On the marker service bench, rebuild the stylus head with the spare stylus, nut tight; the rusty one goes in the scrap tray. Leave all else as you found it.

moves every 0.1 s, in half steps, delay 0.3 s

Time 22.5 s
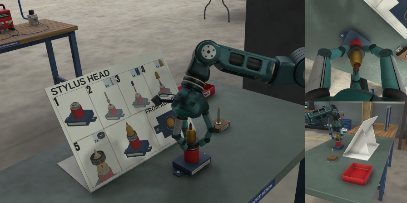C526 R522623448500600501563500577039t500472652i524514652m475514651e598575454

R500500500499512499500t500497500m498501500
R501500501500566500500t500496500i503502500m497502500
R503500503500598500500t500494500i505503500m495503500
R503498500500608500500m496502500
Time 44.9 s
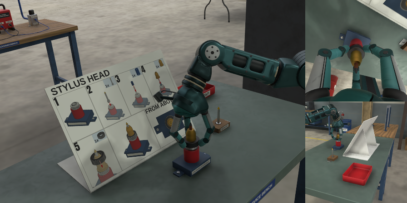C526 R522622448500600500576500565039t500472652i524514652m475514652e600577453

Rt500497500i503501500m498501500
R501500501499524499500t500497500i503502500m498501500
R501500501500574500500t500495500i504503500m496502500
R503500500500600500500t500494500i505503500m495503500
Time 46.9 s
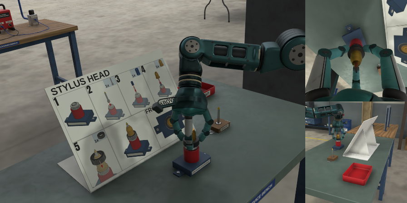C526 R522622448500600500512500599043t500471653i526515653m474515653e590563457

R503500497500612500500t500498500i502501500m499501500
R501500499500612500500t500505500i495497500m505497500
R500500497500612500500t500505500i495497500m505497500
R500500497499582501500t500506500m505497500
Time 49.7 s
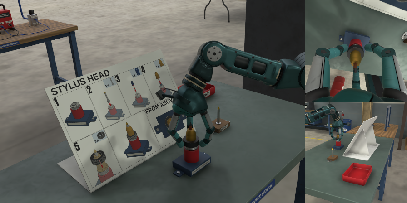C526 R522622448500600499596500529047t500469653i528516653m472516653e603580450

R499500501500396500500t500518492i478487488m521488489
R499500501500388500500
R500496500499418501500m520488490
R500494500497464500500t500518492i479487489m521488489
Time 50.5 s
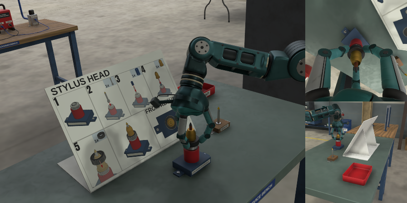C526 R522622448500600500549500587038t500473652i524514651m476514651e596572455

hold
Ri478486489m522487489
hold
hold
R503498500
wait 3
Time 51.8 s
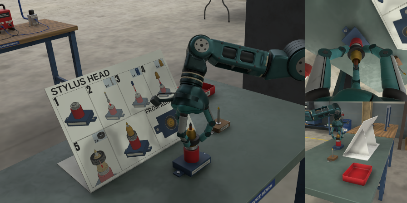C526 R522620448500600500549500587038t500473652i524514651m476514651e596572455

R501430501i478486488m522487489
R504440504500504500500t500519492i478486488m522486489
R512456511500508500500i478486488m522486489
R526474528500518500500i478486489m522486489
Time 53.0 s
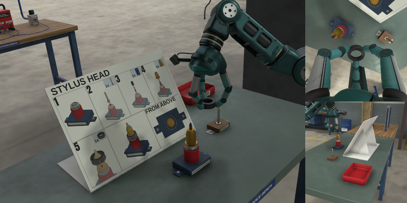C526 R539601464500600500580500560038t500473652i524514651m476514651e606581462

R510600510i479485488m522486489
R503602503i479485489m521486489
R500594500i479485489m521486489
R500570500t500518492i479485489m521486489
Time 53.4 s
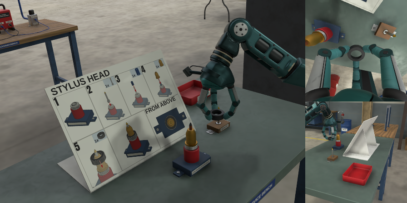C526 R544617469500600499587500549038t500473652i524514651m476514651e614588462

R500544500i479485489m521486489
R500520500i479485489m521486489
Ri479485488m521486489
Ri479485488m521486489
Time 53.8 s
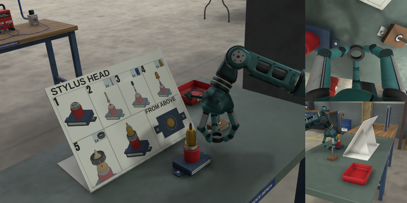C526 R544634469500600500587500550038t500473652i524514651m476514651e620593460

Ri479485488m521486489
Rt500519492i479485489m521486489
R500504500i479485489m521486489
R500510500i479484488m521486489
R500512500i479484488m521486489
R500512500i479485489m521486489
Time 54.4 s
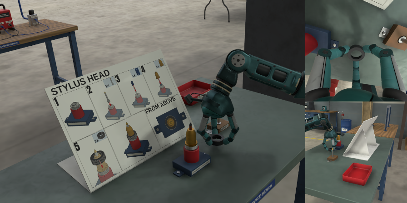C526 R544636469500600500587500550038t500473652i524514651m476514651e621593460

R500512500i479485489m521486489
R500512500t500514494i484488492m516489492
Rt500505498i494496498m506496498
R500502500t500499500i501500500m499500500
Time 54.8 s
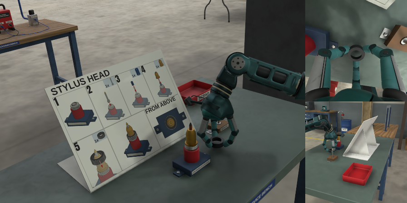C526 R544638469500600500587500550038t500473652i524514651m476514651e622593460

Rt500499500
Rt500499500i501501500m499501500
Rt500498500i502501500m498501500
Rt500494500i505503500m495503500
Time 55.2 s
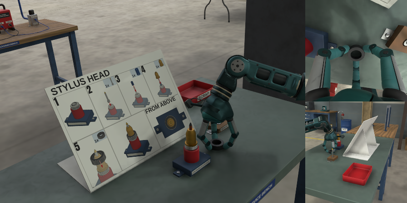C526 R544640469500600500587500550041t500471652i525514652m475514652e622593459

Rt500493500i507504500m493504500
R501492501
R501480501i503502501m497502501
R500456500
R500432500
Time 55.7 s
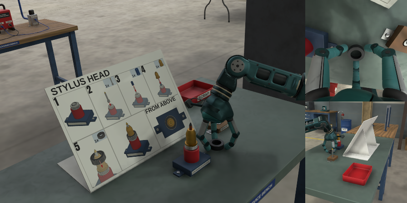C526 R544640469500600500587500550052t500465652i529517652m470517652e622593459

R499412499
R499402499i499500500m501500500
R493400493t500504501i495497500m505497500
R486406486
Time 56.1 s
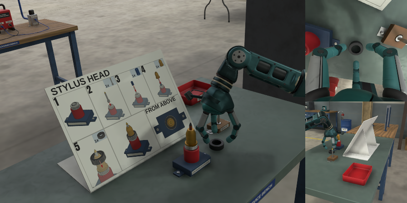C526 R544631469499600500587501550058t500463652i533519653m467519653e620592460

R471422472t500504500i495497500m505497500
R458444457t500506500i496498500m505497500
R445468445t500505498i494497498m506497498
R435488435t500502500i498499500m502499500
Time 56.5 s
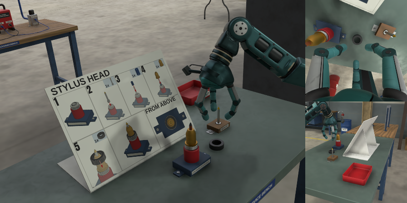C526 R542610468499600500587501550052t500466653i529517653m470517653e612587461

R436500436t500503499i495497498m505497498
R444506443t500507498i491495497m509495497
R462518461t500501500i498499500m502499500
R481532482t500498501i504502502m496502502
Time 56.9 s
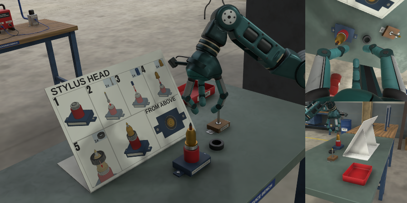C526 R529602455500600500587500550040t500471652i524514652m476514652e600577455

R494548494
R499562499i502501501m498501501
R500560500t500505500i496498500m504498500
R500542500t500511500i491495500m509495500
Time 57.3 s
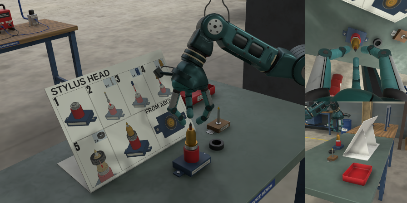C526 R522606448501600500587500550033t500473652i521512651m479512651e598575452

R500524500t500503499i496498498m504498498
Rt500507497i489494495m511494495
Rt500503500i499500500m501500500
Rt500503500i496498499m504498499
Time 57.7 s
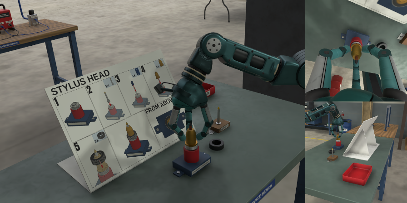C526 R522617448500600500587500550031t500476652i520512653m480512653e601578452

Rt500507497i490494495m510494495
R501496501t500512494i482490490m518490490
R501486501t500513494i482490490m518490490
R500470500
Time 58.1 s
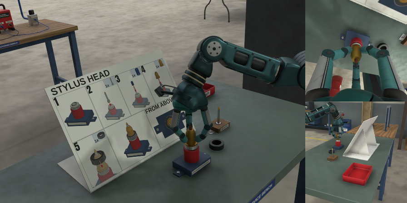C526 R522619448500600500587500550024t500480652i518510652m482510652e601578452

R500454500
R500440500
R500432500
R501436496
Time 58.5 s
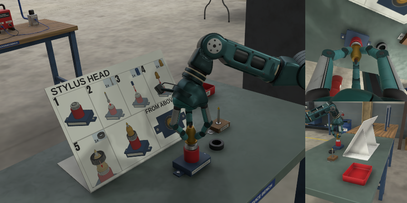C526 R522615448500600500587500550021t500481651i516510651m484509651e600577452

R505450491
R515466470
R527482443
R536498421
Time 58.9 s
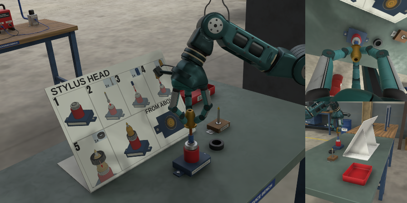C526 R522603448499600500587501550021t500481651i516510651m484509651e597574452

R541508414
R537530424
R528556441
R518580461
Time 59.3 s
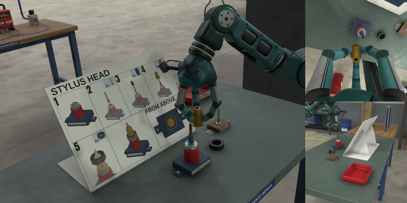C526 R527598437499600500587501550021t500481651i516510651m484509651e599576446

R508596483
R503600494
R501596499
R500576500
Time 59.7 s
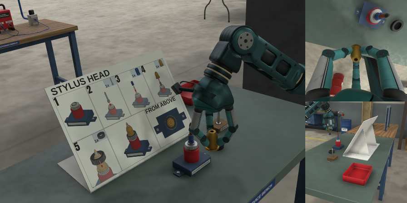C526 R533610423500600500587500550021t500481651i516510651m484509651e606583440

R501552501
R501526501
hold
hold
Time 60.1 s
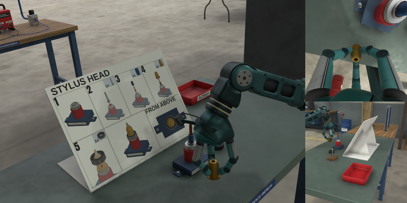C526 R534630423500600500587500550021t500481651i516510651m484509651e612588440

R500498500
R500504500
R500508500
R500510500
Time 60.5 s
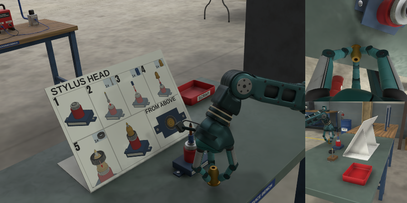C526 R534633423500600500587500550021t500481651i516510651m484509651e613589440

R500512500
R500512500i483491491m517491491
R500510500t500509496i487493494m513493494
R500506500t500503499i495498498m505498498
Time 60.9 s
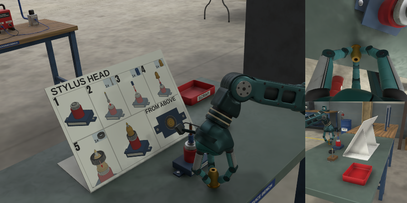C526 R534635423500600500587500550021t500481651i516510651m484509651e614589440

Rt500499500i501500500m499500500
Rt500499500
Rt500498500i501501500m499501500
Rt500498500i502501500m498501500
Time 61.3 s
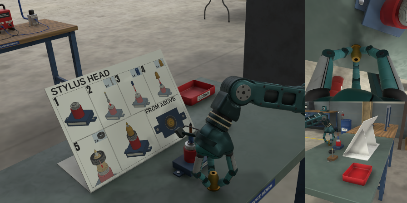C526 R534637423500600500587500550024t500480652i517510652m483510652e614589440

Rt500494500i505503500m495503500
Ri506503500m494503500
R501492501t500495501
R500476500i503502501m497502501
R500450500
R500424500t500501500
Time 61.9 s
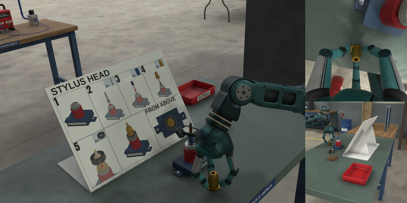C526 R534637423500600500587500550034t500474652i522513652m478513652e614589440

R500404503t500505500i496498500m504498500
R497396506
R491400519t500505500i496497500m504497500
R484416537t500502499i497498499m503498499
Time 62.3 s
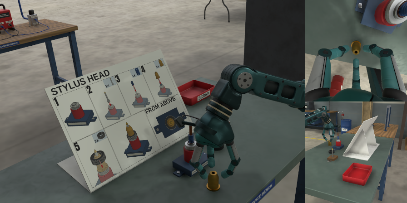C526 R534627423499600500587501550041t500472653i525514653m475514653e612588440

R473440557t500506498i493496497m507496497
R466468573t500502499i498499499m502499499
R462490580t500504499i495497498m505497498
R462500580t500497501i503502502m497502502
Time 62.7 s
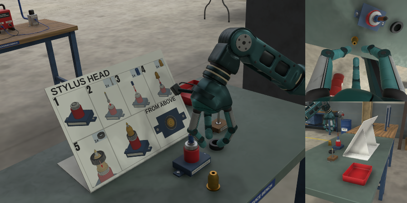C526 R532607427499600500587501550030t500477652i521512652m479512652e605582441

R472514561i502501502m498501502
R485530533
R493548513
R500564503
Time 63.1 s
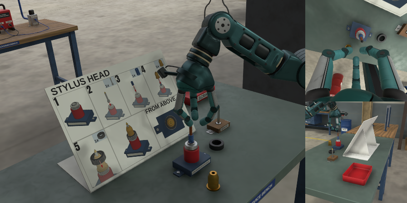C526 R524603443500600500587500550022t500481651i517510651m484509651e598575450

R503562500t500505500i495497500m505497500
R500548500t500511500i490494500m510494500
R500528500t500507500i495497499m505497499
Rt500504498i494496497m506496497
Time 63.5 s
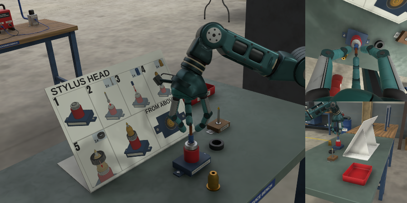C526 R522612448500600500587500550028t500478652i519511653m481511653e599577452

Rt500501500i498499499m502499499
Rt500505498i493496497m507496497
Rt500509497i489494495m511494495
R500494500t500511495i486492493m514492493
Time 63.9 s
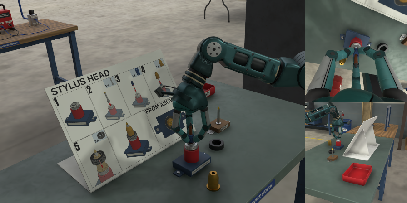C526 R522619448500600500587500550012t500485652i513507652m487507652e601579452

R500486500
R499472501
R500458500
R500446500
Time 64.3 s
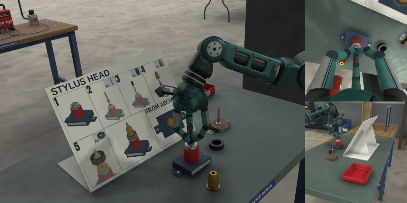C526 R522618448500600500587500550009t500487652i511506652m489506652e601578452

R500436500
R506440500
R516454501
R538472503
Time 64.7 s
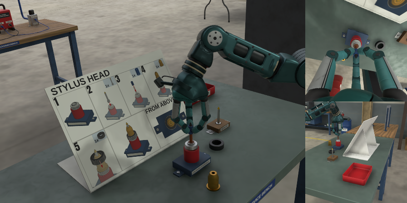C526 R522611448500600500587500550009t500487652i511506652m489506652e599576452

R567486506
R586502508
R594512509
R582532507
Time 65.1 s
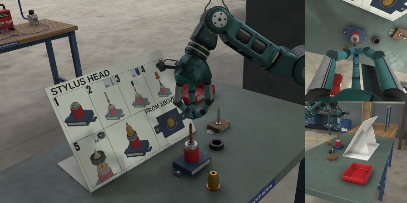C526 R526600448499600500587501550009t500487652i511506652m489506652e599576452

R564560506
R541584503
R520598502
R507602501
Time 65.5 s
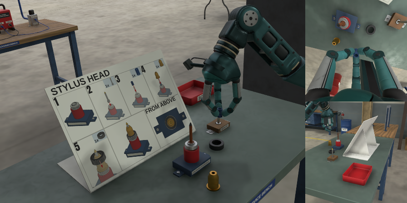C526 R544603450499600500587501550009t500487652i511506652m489506652e611587453

R503596500
R500576500
R500552500
R500528500
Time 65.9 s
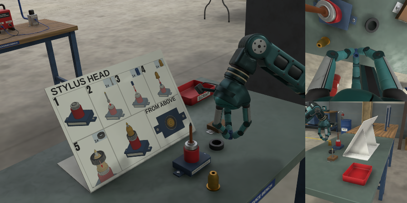C526 R550625450500600500587500550009t500487652i511506652m489506652e625596452

hold
hold
R500500500
R500504500
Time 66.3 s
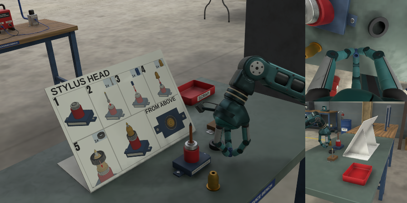C526 R550635450500600500587500550009t500487652i511506652m489506652e628597451

R500508500
R500512500
R500514500
R500512500
